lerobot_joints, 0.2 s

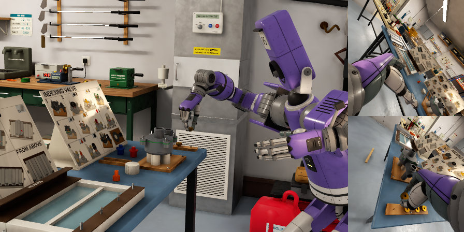R joints 145 108 -85 131 102 -76 0, 358 -356 981, 0 0 -100, 91 42 0, 10, tips 15 29 124, 15 64 125, 7 44 63, -10 42 56. L joints -7 61 66 133 107 -46 74, 420 283 1081, 33 -93 -18, -92 -36 17, 96, tips 15 12 123, 21 -106 124, 4 -106 125, -13 -107 122. Torso joints 317. Base. Camera 1173 1318 1373, -40 -90 -18, -92 40 3
{"right_j1.pos": 144.5, "right_j2.pos": 108.1, "right_j3.pos": -85.5, "right_j4.pos": 130.7, "right_j5.pos": 101.9, "right_j6.pos": -75.7, "right_j7.pos": -0.3, "right_grip.pos": 10, "right_thumb_x.pos": 14.7, "right_thumb_y.pos": 29.2, "right_thumb_z.pos": 123.8, "right_index_x.pos": 15.3, "right_index_y.pos": 64.0, "right_index_z.pos": 124.9, "right_middle_x.pos": 6.8, "right_middle_y.pos": 44.3, "right_middle_z.pos": 63.4, "right_ring_x.pos": -9.9, "right_ring_y.pos": 42.3, "right_ring_z.pos": 55.6, "left_j1.pos": -6.6, "left_j2.pos": 60.9, "left_j3.pos": 65.5, "left_j4.pos": 132.8, "left_j5.pos": 107.0, "left_j6.pos": -46.5, "left_j7.pos": 74.2, "left_grip.pos": 100, "left_thumb_x.pos": 15.0, "left_thumb_y.pos": 12.0, "left_thumb_z.pos": 123.1, "left_index_x.pos": 21.1, "left_index_y.pos": -105.6, "left_index_z.pos": 124.2, "left_middle_x.pos": 4.0, "left_middle_y.pos": -106.2, "left_middle_z.pos": 125.3, "left_ring_x.pos": -12.6, "left_ring_y.pos": -106.9, "left_ring_z.pos": 121.5, "t1.pos": 317.0, "forward.pos": 0.0, "left.pos": 0.0, "turn_left.pos": 0.0}

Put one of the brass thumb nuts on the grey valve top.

{"right_j1.pos": 143.2, "right_j2.pos": 98.0, "right_j3.pos": -82.2, "right_j4.pos": 131.7, "right_j5.pos": 96.1, "right_j6.pos": -76.4, "right_j7.pos": 17.0, "right_grip.pos": 0, "right_thumb_x.pos": 15.2, "right_thumb_y.pos": 37.0, "right_thumb_z.pos": 122.0, "right_index_x.pos": 16.4, "right_index_y.pos": 56.2, "right_index_z.pos": 122.9, "right_middle_x.pos": 6.8, "right_middle_y.pos": 44.4, "right_middle_z.pos": 63.4, "right_ring_x.pos": -9.9, "right_ring_y.pos": 42.4, "right_ring_z.pos": 55.6, "left_j1.pos": -6.6, "left_j2.pos": 60.8, "left_j3.pos": 65.6, "left_j4.pos": 132.9, "left_j5.pos": 107.0, "left_j6.pos": -46.5, "left_j7.pos": 74.2, "left_grip.pos": 100, "left_thumb_x.pos": 15.0, "left_thumb_y.pos": 12.0, "left_thumb_z.pos": 123.1, "left_index_x.pos": 21.1, "left_index_y.pos": -105.6, "left_index_z.pos": 124.2, "left_middle_x.pos": 4.0, "left_middle_y.pos": -106.2, "left_middle_z.pos": 125.3, "left_ring_x.pos": -12.6, "left_ring_y.pos": -106.9, "left_ring_z.pos": 121.5, "t1.pos": 316.9, "forward.pos": 0.0, "left.pos": 0.0, "turn_left.pos": 0.0}
